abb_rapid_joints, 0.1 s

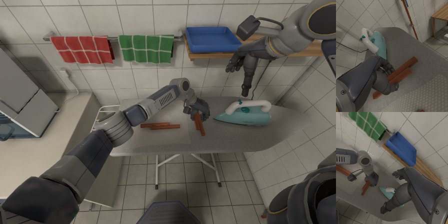R joints 58 95 -45 111 -99 107 -133, 433 -238 1244, 0 0 -100, 100 0 0, 96, tips 15 -12 123, 21 106 124, 4 106 125, -13 107 122, -28 104 102. L joints -17 68 -60 35 84 -64 -56, 522 -196 928, 0 0 -100, 8 100 0, 31, tips 14 -20 124, 20 -66 125, 5 -65 125, -13 -64 122, -28 -90 109. Torso joints 637. Base. Camera 111 -7 1494, 64 -4 -77, -7 -100 0
T_ROB_R: MoveAbsJ [58.2,95.0,-44.7,110.6,-99.2,107.2,-133.4], vmax, fine, tool0;
T_ROB_R: g_MoveTo 96.0;
T_ROB_R: Set_thumb [15.0,-12.0,123.1];
T_ROB_R: Set_index [21.1,105.6,124.2];
T_ROB_R: Set_middle [4.0,106.3,125.3];
T_ROB_R: Set_ring [-12.5,106.7,121.6];
T_ROB_R: Set_little [-28.1,104.4,102.2];
T_ROB_L: MoveAbsJ [-16.9,68.4,-60.4,34.6,83.9,-64.0,-56.0], vmax, fine, tool0;
T_ROB_L: g_MoveTo 31.3;
T_ROB_L: Set_thumb [14.0,-19.5,124.1];
T_ROB_L: Set_index [20.1,-66.4,125.2];
T_ROB_L: Set_middle [4.9,-65.4,125.3];
T_ROB_L: Set_ring [-12.7,-63.6,121.9];
T_ROB_L: Set_little [-27.9,-90.4,108.9];
Set_torso [637.4];
Set_base [0.0,0.0,0.0];

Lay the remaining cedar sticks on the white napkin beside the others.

T_ROB_R: Set_thumb [14.9,-12.0,123.1];
T_ROB_L: MoveAbsJ [-14.2,68.1,-62.5,40.1,81.9,-62.4,-47.9], vmax, fine, tool0;
T_ROB_L: g_MoveTo 16.7;
T_ROB_L: Set_thumb [13.1,-33.9,121.2];
T_ROB_L: Set_index [20.7,-59.3,123.1];
T_ROB_L: Set_middle [5.0,-61.0,124.0];
T_ROB_L: Set_ring [-12.5,-60.5,120.9];
T_ROB_L: Set_little [-27.7,-90.5,108.9];
Set_base [-0.1,0.2,0.0];
